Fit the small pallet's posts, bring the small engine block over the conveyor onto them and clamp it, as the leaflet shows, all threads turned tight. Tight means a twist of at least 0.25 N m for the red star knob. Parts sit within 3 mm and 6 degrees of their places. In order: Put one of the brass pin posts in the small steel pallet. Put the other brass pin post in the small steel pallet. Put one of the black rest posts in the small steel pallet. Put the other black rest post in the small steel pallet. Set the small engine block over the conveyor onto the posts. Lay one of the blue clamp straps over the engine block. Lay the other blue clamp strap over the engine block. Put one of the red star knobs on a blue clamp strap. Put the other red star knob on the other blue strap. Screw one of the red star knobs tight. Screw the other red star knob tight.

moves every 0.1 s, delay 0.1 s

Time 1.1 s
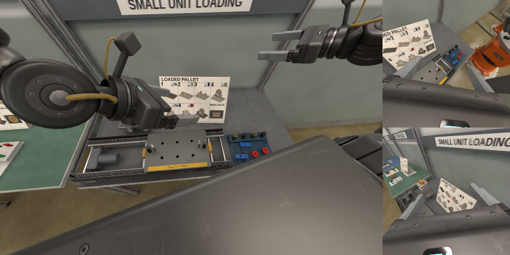C558 R559550357424531558559493581110e647572292 L495561305563561548564495423110e394494277

hold
B500500499
B499500496
B498500491
B497500485
B496500481
B495500477
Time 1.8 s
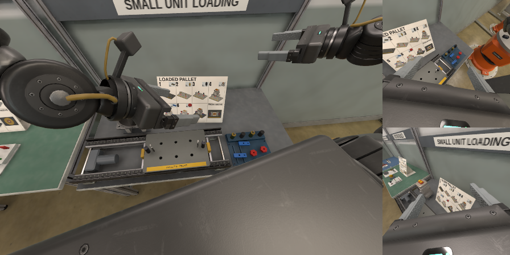C558 R559550357424531558559493581110e647572292 L495561305563561548564495423110e395494277

R501500499 B495500473
B494500467
B493500463
B492500459
R501499499 B491500455
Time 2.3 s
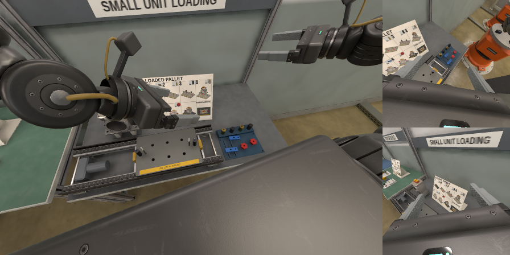C558 R560550357424531558559493581110e647572292 L495561305563561548564495423110e395494277

R501499499 B490500451
B489501447
B489501444
L501500499 B488501441
B488501439
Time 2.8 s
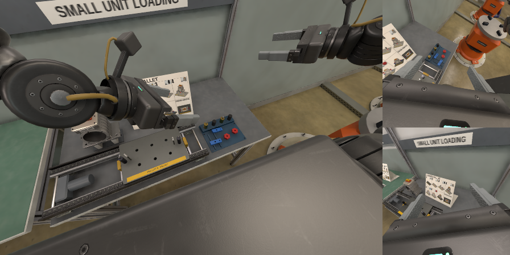C558 R560550357424531558559493581110e647572292 L495561305563561548564495423110e394494277

R500500499 B487501435
R500500499 B486501431
B485501428
L500499499 B485501425
B485501423
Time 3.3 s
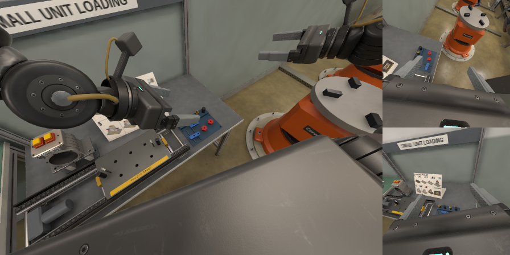C558 R560550357424531558559493581110e647573292 L495562305563561548564495423110e395494277

B484501421
B484501419
R500499499 B484501417
B483502415
B482502414
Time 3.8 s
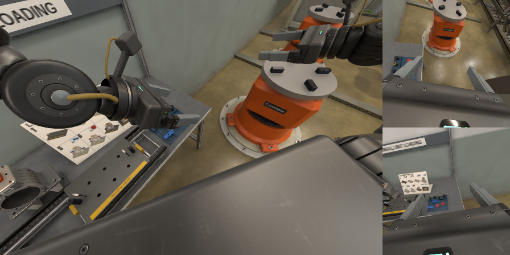C558 R560550357424531558559493581110e647573292 L495561305563561548564495423110e395494277

B483502415
B483502414
B482502412
B482502412
B483502414
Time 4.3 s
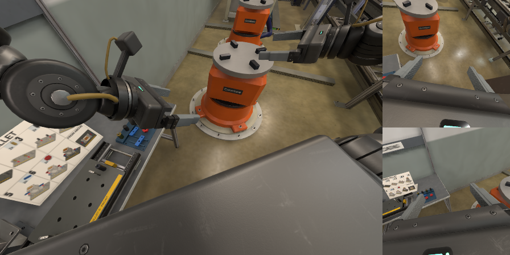C558 R560550357424531558559493581110e647573292 L495561305563561548564495423110e395494277

R500500499 B483502413
B483502414
B483502415
B483502415
B483502417
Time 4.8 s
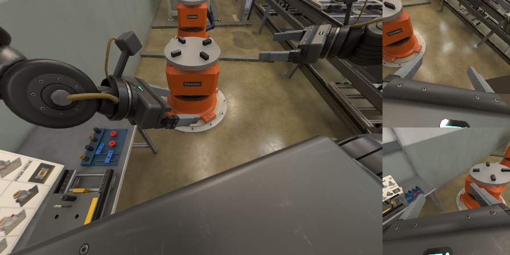C558 R560550357424531558559493581110e647573292 L495561305563561548564495423110e395494277

B483502417
B484502419
B485502422
B485502423
B485502426
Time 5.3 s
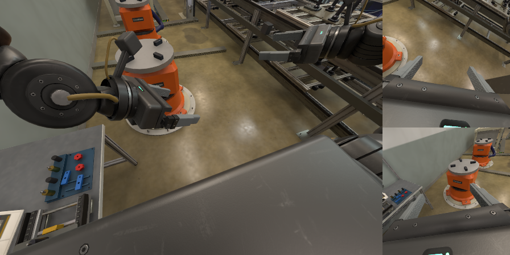C558 R560550357424531558559493581110e647573292 L495561305563561548564495423110e394494277

B486502429
B487502431
B488502435
R498500501 B487502436
B488502441
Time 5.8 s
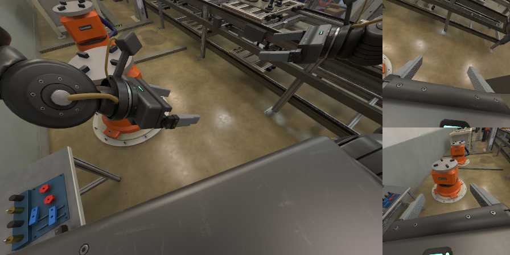C558 R560550357424531558559493581110e647573292 L495561305563561548564495423110e394494277

R499499499 B489502445
B490502447
B491502451
B492502455
R498500501 B492502458
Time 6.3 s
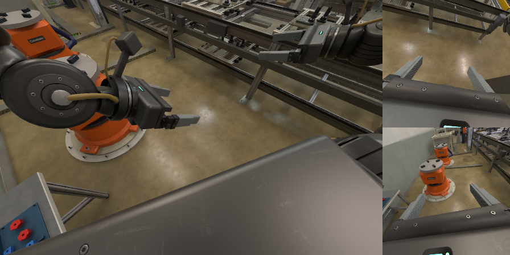C558 R560550357424531558559493581110e647573292 L495561305563561548564495423110e394494278

L499500500 B493502462
B494502467
B495502472
B496502475
B497502480
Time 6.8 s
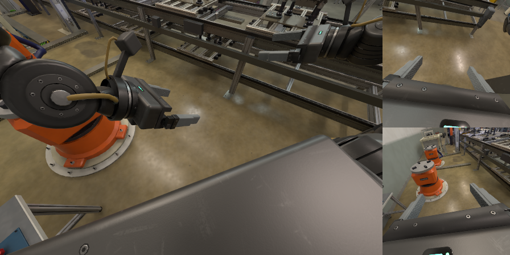C558 R560550357424531558559493581110e647572292 L495561305563561548564495423110e394494278

B497502483
R498500500 L499500500 B498501487
R499500500 B499501493
hold
B500501501
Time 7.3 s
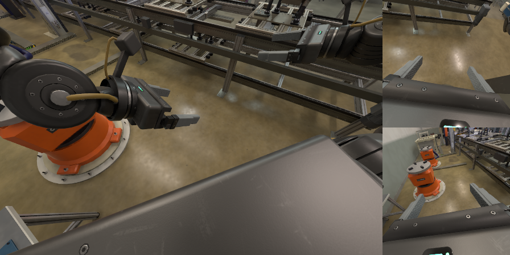C558 R559550357424531558559493581110e647572292 L495561305563561548564495423110e394494278

B500501507
B500501513
B500501519
B500501524
R498499500 L498500500e501494495 B500502528
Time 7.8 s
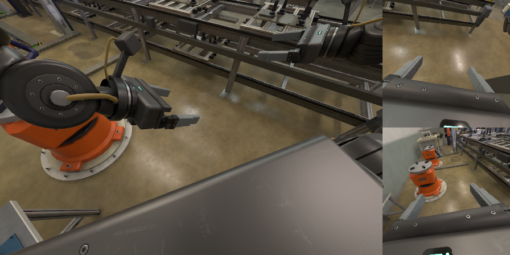C558 R559550357424531558559493581110e647572292 L495561305563561548564495423110e394494277

B500502533
B500502538
B500502543
R499500500 Le501496497 B500502547
B500502551
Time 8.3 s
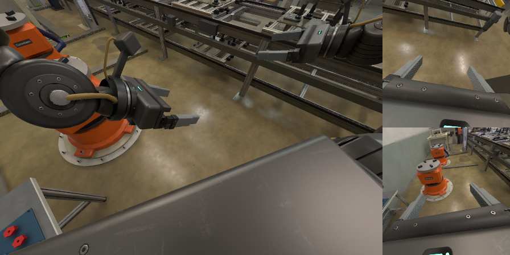C558 R559550357424531558559493581110e647572292 L495561305563561548564495423110e394492276

B500502555
B500502559
R499500500 Le501496497 B499502562
B499502566
B500502571
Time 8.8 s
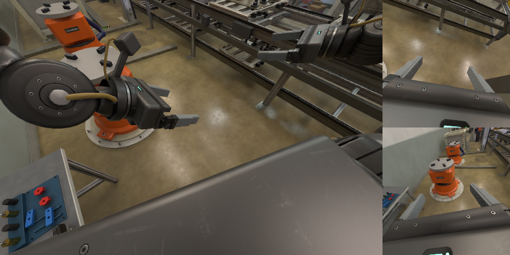C558 R559550357424531558559493581110e647572292 L495561305563561548564495423110e395491275

B500502572
L498500500 B500502574
R499500500 Le501496497 B500502578
B500502580
B500503581
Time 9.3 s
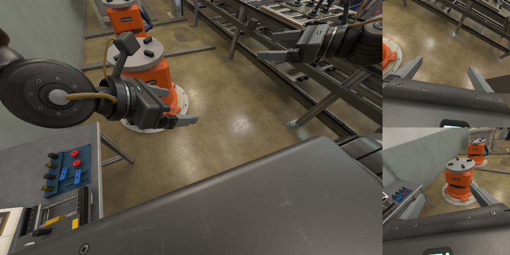C558 R559550357424531558559493581110e647572292 L495562305563561548564495423110e395490274

B500503584
B500503586
B501503584
B501503586
B501503586
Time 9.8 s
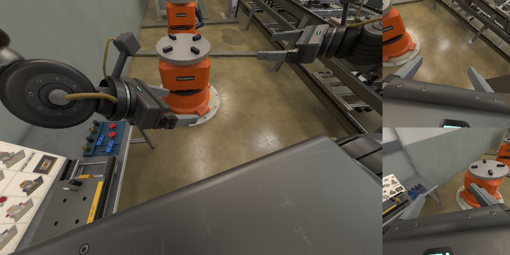C558 R559550357424531558559493581110e647572292 L495562305563561548564495423110e395489274

B501503587
B501503587
B501503586
B501503588
B501503586
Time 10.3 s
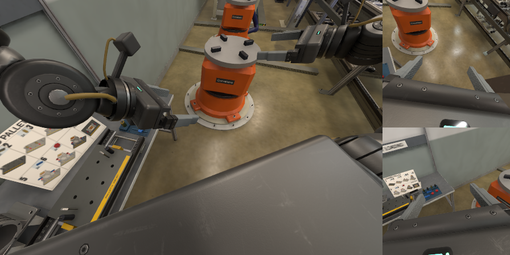C558 R559550357424531558559493581110e647572292 L495562305563561548564495423110e395489274

B501503583
B501503581
B501503581
B501503578
B501503575
